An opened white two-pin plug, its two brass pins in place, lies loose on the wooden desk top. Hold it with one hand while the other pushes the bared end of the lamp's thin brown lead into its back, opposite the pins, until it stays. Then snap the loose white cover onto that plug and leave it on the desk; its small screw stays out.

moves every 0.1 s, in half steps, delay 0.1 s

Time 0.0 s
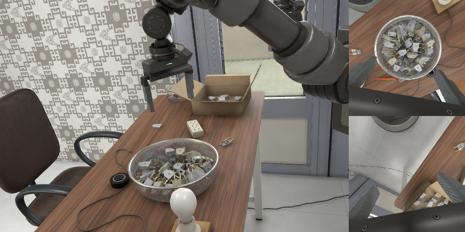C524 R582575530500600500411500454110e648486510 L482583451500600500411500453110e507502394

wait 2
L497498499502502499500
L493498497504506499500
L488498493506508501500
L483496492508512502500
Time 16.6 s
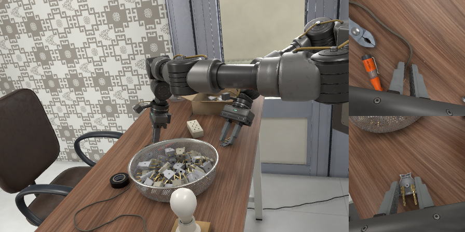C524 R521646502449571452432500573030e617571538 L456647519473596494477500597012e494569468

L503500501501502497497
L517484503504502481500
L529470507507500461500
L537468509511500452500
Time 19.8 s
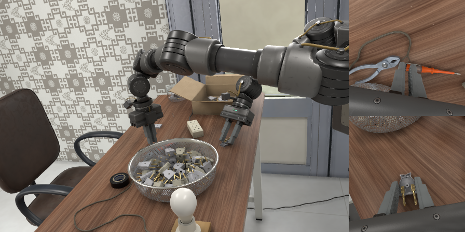C524 R521646502449571452432500573030e617571538 L456639505506600492579500561008e493553466

L497510502
L497510502
L498510504
L498510504500502500500
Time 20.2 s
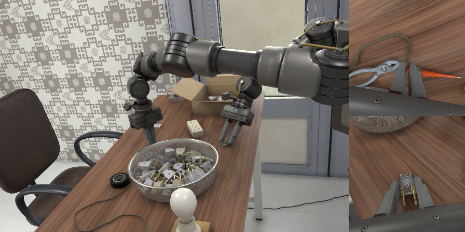C524 R521646502449571452432500573030e617571538 L455641505506600492579500561008e494555467

L498510504
L498510504
L498510504
L498510504
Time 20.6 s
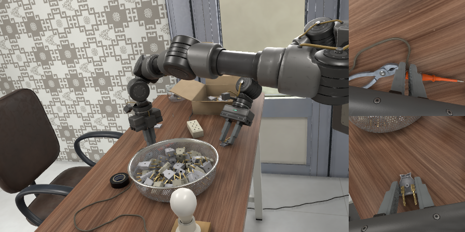C524 R521646502449571452432500573030e617571538 L455644506506600492580500560008e495557469

L497510502
L498512501
L500510500
L502510499
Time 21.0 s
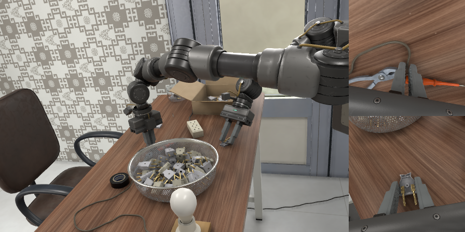C524 R521646502449571452432500573030e617571538 L454646507506600492580500560008e496559470

L500510500
L500508500e502512503
L500506500e501512504
L500504500e501506502
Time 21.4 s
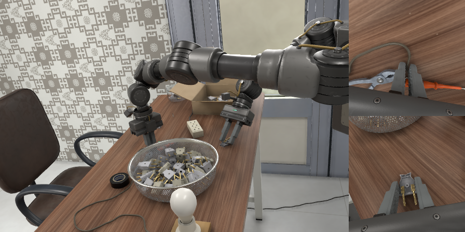C524 R521646502449571452432500573030e617571538 L454648507506600492580500560008e496561471

L500500500e499496498
Le499496498
hold
hold
hold
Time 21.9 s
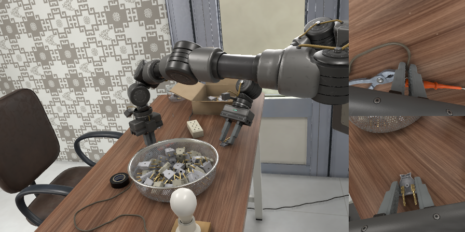C524 R521646502449571452432500573030e617571538 L454648507506600492580500560008e496561471

hold
L500500500500500500492
hold
hold
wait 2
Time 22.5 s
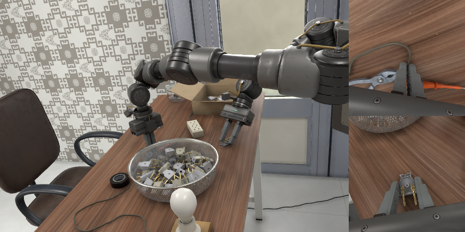C524 R521646502449571452432500573030e617571538 L454648507506600492580500560004e496561471

hold
L494494509
L491480518501500502500
L501444516501496502500
L518412502500486500500
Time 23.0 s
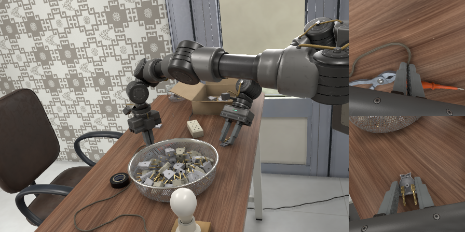C524 R521646502449571452431500573030e617571538 L453642509505600493579500561004e498559473

L539400490500466500500
L559406487500450500500e471414428
L574420484499438498500e473420417
L585436483499428498500e477434416
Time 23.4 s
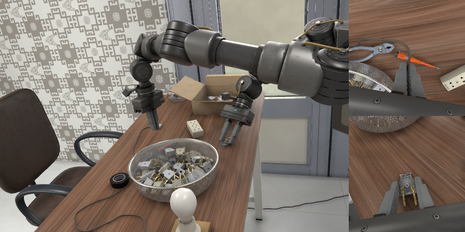C524 R521646502449571452431500573030e617571538 L464623507507600495555500584004e492541459

L594464482499424498500e481452421
L600490480499422498500e479480430
L605514480501422497500e475510438
L603528481501424497500e476528454
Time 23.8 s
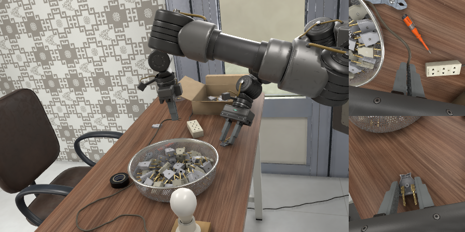C524 R521646502449571452432500573030e617571538 L485619503508600500502500600004e488536444

L602544479501426497500e480534467
L600556480499430498500
L593564483499438498500
L581566484501446497500
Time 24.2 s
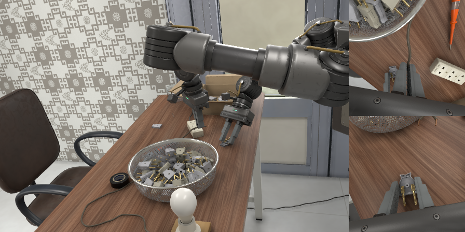C524 R521646502449571452432500573030e617571538 L505630500507600504453500588004e485544441

L566560487501456497500
L551548490501466497500
L528526495500480500500
hold
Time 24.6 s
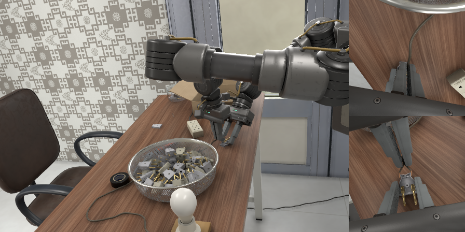C524 R521646502449571452432500573030e617571538 L516640497507600506432500574004e484550443

L502500499
hold
L502504499
L508518504
L514532510500498500500
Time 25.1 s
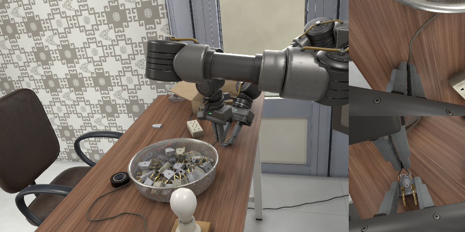C524 R521646502449571452432500573030e617571538 L516641497506600506432500573004e484551444

L512528511
L506518505
L503510501
L502510499
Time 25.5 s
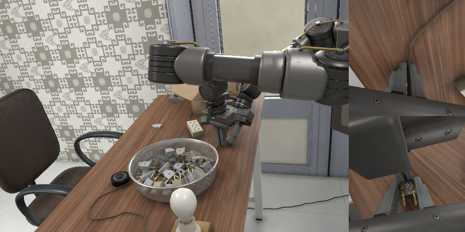C524 R521646502449571452432500573030e617571538 L518646499506600506432500573004e484554447

L500512500
L500516500e501502504
L499520498
L502522499
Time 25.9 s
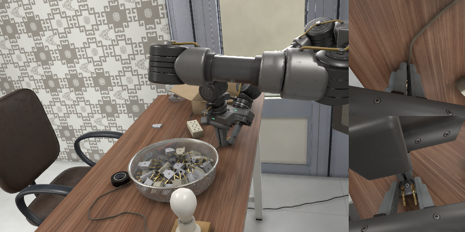C524 R521646502449571452432500573030e617571538 L518646499507600507432500573004e485553447

hold
hold
L499510498
L499498498499500498500
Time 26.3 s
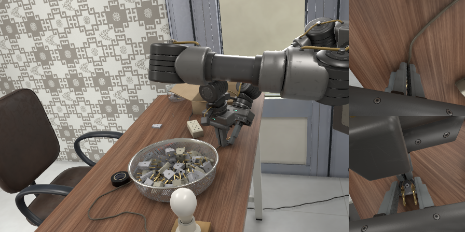C524 R521646502449571452432500573030e617571538 L518646499506600507432499573004e485553447

L499496498
hold
hold
hold
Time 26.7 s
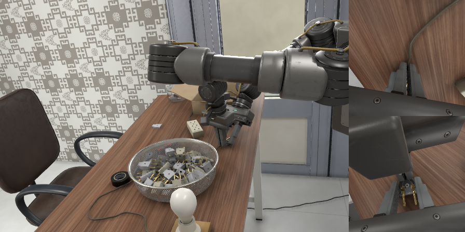C524 R521646502449571452432500573030e617571538 L518646499507600506432500573004e484553447

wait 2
L502500499
R503500501500500500513 L502500499500500500510
L500500500500500500508
R500500500 L500500500
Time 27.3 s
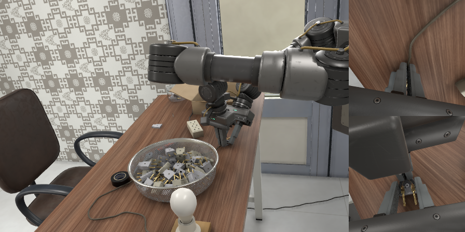C524 R521646502449571452432500573041e617571539 L518646499507600506432500573014e484553447

hold
hold
hold
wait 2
R513480513 L495462506499504503529
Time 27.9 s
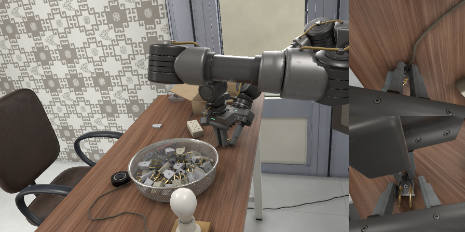C524 R521646502449571452432500573043e617571538 L518646499507600506432500573012e484553446

R528460527 L482426517497512507500
R540446538 L456424542495528518500
R544442540 L430446564494542526500e538438559
R544438543 L411464579493546529500e548436571
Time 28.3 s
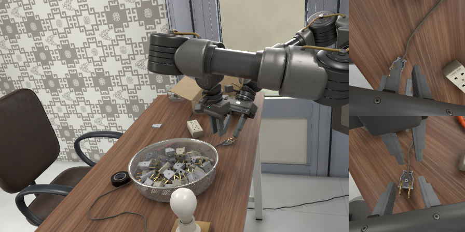C524 R527637508448571452432500573043e625563547 L511633505499600504443496582034e489542453

R542440541 L406476583493544529500e548458571
R541446540 L405486584495540528500e544484569
R539454536 L406496586497536524500e538510566
R536468531 L404504587496534522500
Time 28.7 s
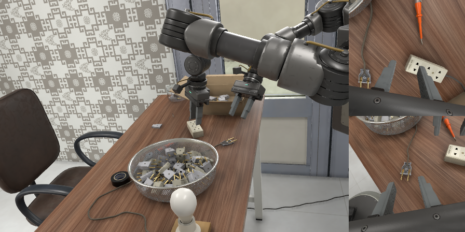C524 R536625517448571452432500573043e635553554 L492629522481598502472492596041e498538467

R528482527 L406510586496534522500
R517492518 L409514586497536524500e542544568
L409522586496538527500e540570567
L411532582496538527500e544588565
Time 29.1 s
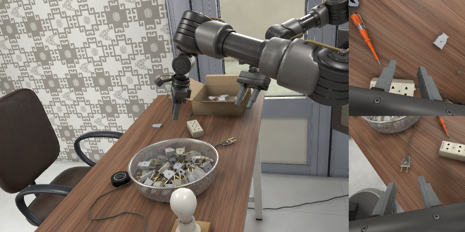C524 R542622522448571452432500573043e639551557 L472631541467594505498494600041e507548482

L416542576495538525500e553598568
L432540563496534522500e564596563
L448532548496528519500e569596552
R502498499 L470516530500518514500e547570531
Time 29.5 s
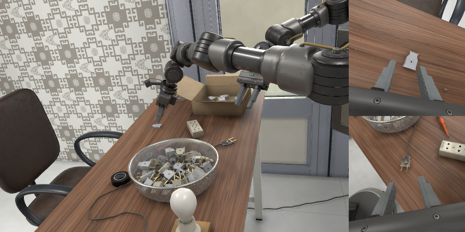C524 R541622521449571452432500573043e639552557 L457639555455589512524499597041e521568496

L488504515e517528510
Le503508501
hold
hold
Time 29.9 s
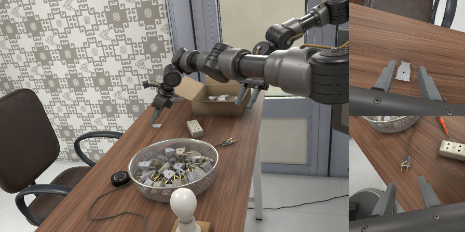C524 R541622521449571452432500573043e639551557 L454640558452586515530500596041e523572497

hold
hold
L502502499
L502506499498502501500
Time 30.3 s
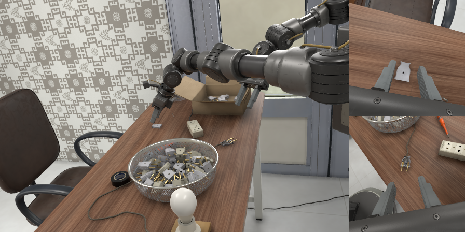C524 R541622521449571452432500573043e639551557 L454640558452586515530500596041e523572497

L502510499
L502512499
L502510499
L502510499
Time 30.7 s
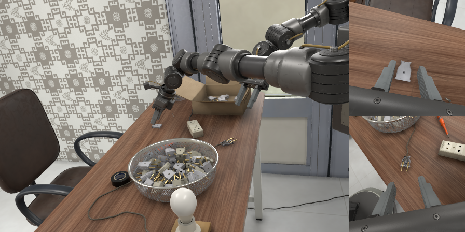C524 R541622521449571452432500573043e639551557 L454642558452586515530501595041e523573497

L502512499500502500500
L502512499
L502510499
L502510499
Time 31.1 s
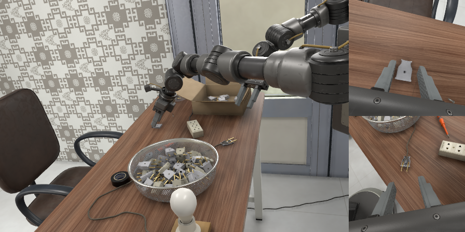C524 R541622521449571452432500573043e639551557 L455644558452586515531501595041e522574496

L500508500
L500508500
L500508500
L500506500
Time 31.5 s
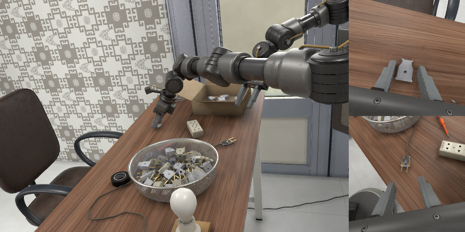C524 R541622521449571452432500573043e639551557 L455646558452586515531501595041e523576496

L500506500
L500506500
L500500500
hold
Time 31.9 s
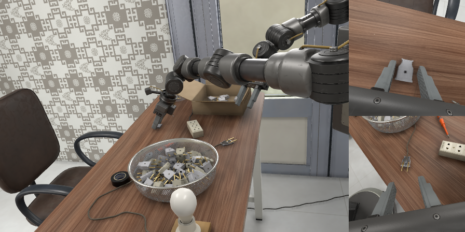C524 R542621521449571452432500573043e639551557 L455647558452586515531501595041e524576497

hold
hold
hold
hold
L502498499
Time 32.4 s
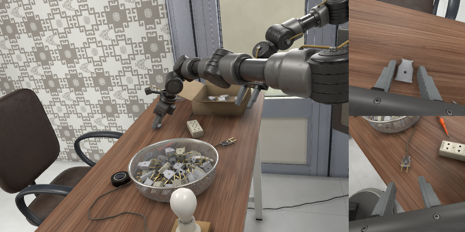C524 R541622521449571452432500573043e639551557 L455647558452586515531501595041e524576497

L502496499500500500460
hold
hold
hold
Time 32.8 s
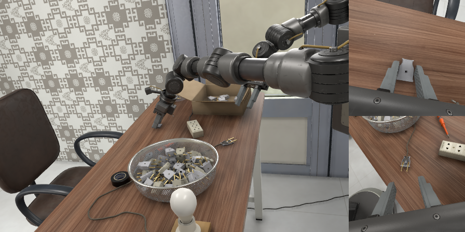C524 R541622521449571452432500573043e639551557 L455647558452586515531501595029e523575496

hold
hold
R525488495 L504464495500498500500
R551478490 L514432488500494500500
R566470487 L540426473502486499500
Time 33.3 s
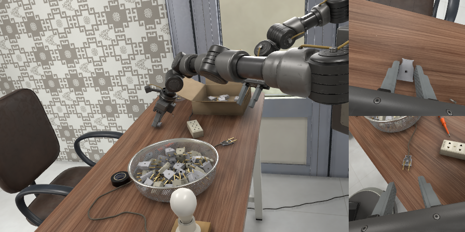C524 R546620521449571452432500573043e644549559 L455640557451586514529501596029e518566494

R568470486 L563448457501478497500
R569470484 L575462447499474498500
R574470484 L583472441499472498500e477448470
R575468486 L591478438500472500500e492446481
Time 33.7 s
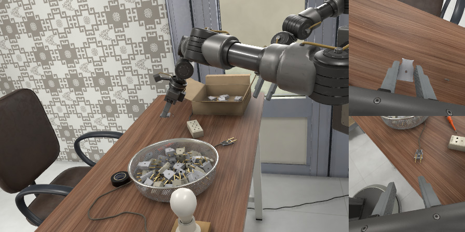C524 R561613517448571452432500573043e657543564 L471631546450586507512499599029e509552485

R570470486 L595486433499474498500e504446492
R560474488 L594496432497476499500e516446499
R548478489 L594502432497478499500e526444506
R532486493 L595506433499478498500e538442513
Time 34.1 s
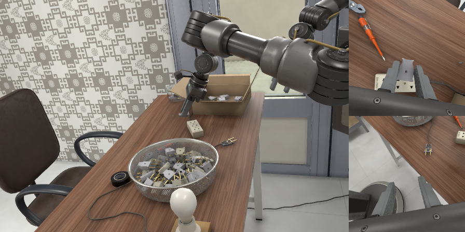C524 R574607515448571452432500573043e669538566 L491628533449586499496499600029e511540484

L595506433498476497500e544446516
L595510430498474497500e551456521
R500500500 L595516430497474499500e545472523
L592522433497472499500e549484530
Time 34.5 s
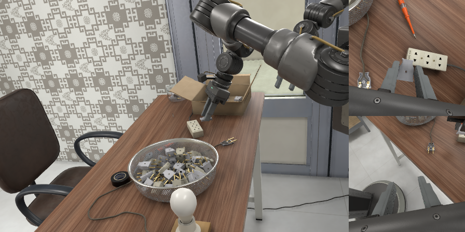C524 R576607514449571452432500573043e670538566 L511630519451586490479499598029e520531487

L588528438499472498500e545496530
L578528447499474498500
R499500498 L566526455499478498500e527514523
L540518470499484498500e523506516
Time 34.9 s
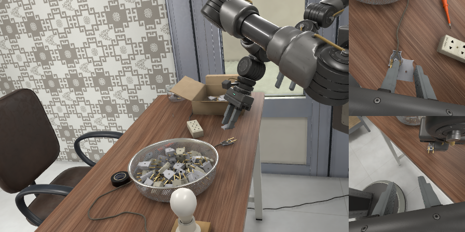C524 R576607514449571452432500573043e670538566 L527635507453587482462499592029e528531493

L517508486
hold
hold
L494502499
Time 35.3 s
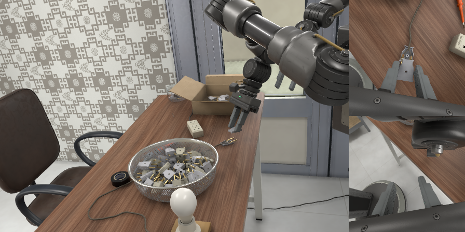C524 R576607514449571452432500573043e670538566 L529636506454587480459499591029e529531494

L472514487500504500500
L451528478500506500500
L457530479500506500500
L476526490
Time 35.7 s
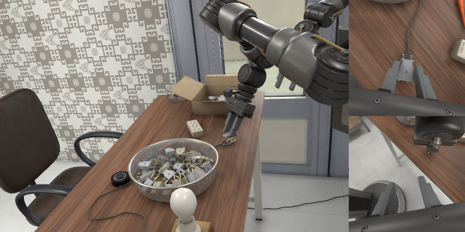C524 R576607514449571452432500573043e670538566 L522641502454587481462499592029e523535491

L493518497
L500512500
L500510500
L499510498
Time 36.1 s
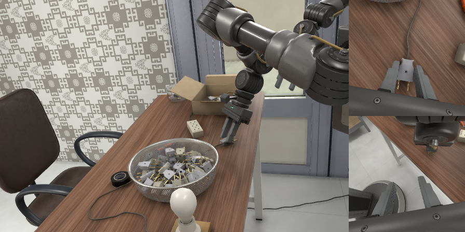C524 R576607514449571452432500573043e670538566 L521644502454587482462499593029e523537492

L500508500
L500512500
L500514500
L500516500
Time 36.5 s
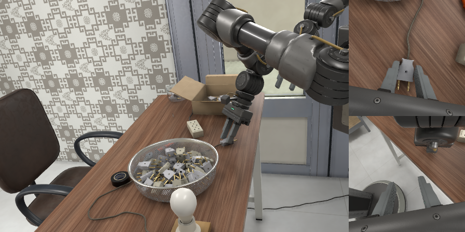C524 R576607514448571452432500573043e670538566 L521644502453586481462499592029e523538492

hold
hold
L500508500
L500502500501500497512
L499500498
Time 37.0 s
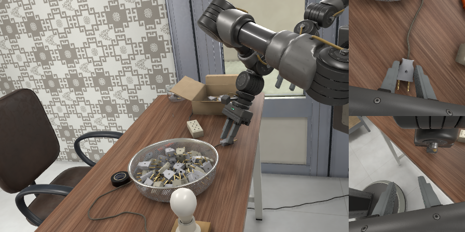C524 R576607514449571452432500573043e670538566 L521645502453586481462499592029e523538492

hold
hold
hold
hold
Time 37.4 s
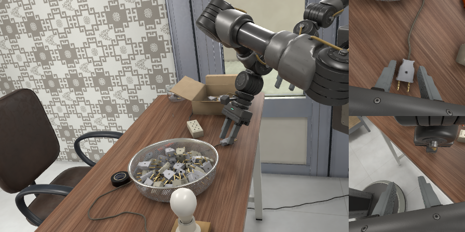C524 R576607514449571452432500573043e670538566 L521645502454587482462499592041e522538492

L500496500
L500480500
L500460500e507462488
L500434500
L502416499
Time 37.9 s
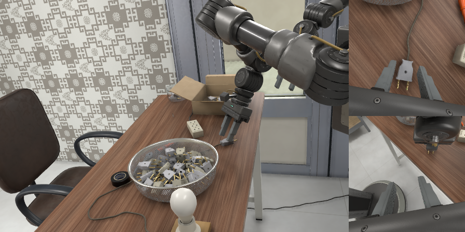C524 R576607514449571452432500573043e670538566 L521639502454587482462499592041e523530489

L500406500
R500500500 L500410500
L500426500
L500448500497500499500e511458478
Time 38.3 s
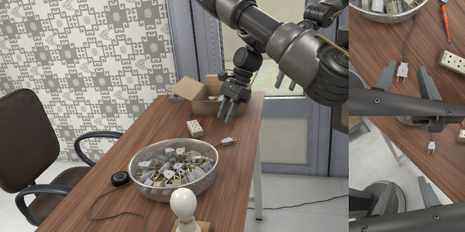C524 R576607514449571452432500573043e670538566 L521620502454587482462499592041e524517481

L500472500
hold
hold
hold
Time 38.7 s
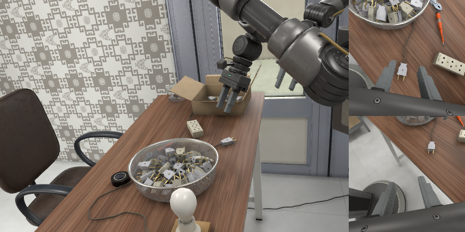C524 R576607514449571452432500573043e670538566 L521614502454587481462500592041e525514480

hold
hold
hold
hold
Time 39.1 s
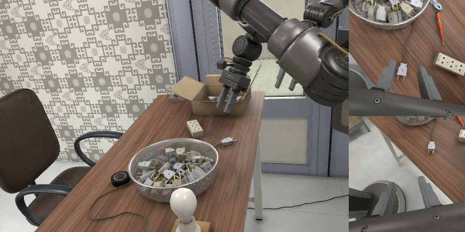C524 R576607514449571452432500573043e670538566 L521614502454587481462500592041e525514480

hold
hold
hold
hold
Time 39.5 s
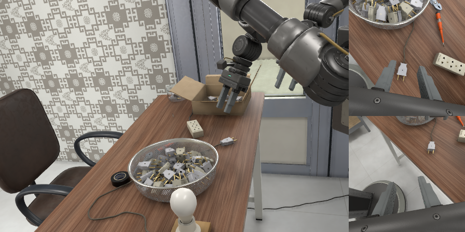C524 R576607514449571452432500573043e670538566 L521615502454587481462500592041e525514480

done
